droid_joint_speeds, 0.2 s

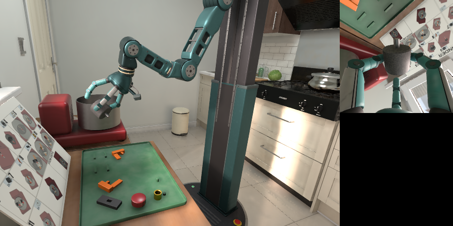R joints 2 22 94 -14 -110 -12, 606 -61 233, 70 -13 -70, 71 22 67, 71, tips 0 -38 152, 36 21 156, -45 26 153. Torso joints 796. Base. Camera 824 664 445, -58 -75 -31, -80 60 4

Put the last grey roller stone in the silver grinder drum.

[0.01, 0.03, 0.11, -0.95, 0.00, -1.46, 0.62, 0.000, 0.000, 0.000, 0.000, 0.000, 0.000, 0.000, 0.000, 0.000, 0.000, 0.000, 0.000, 0.00]
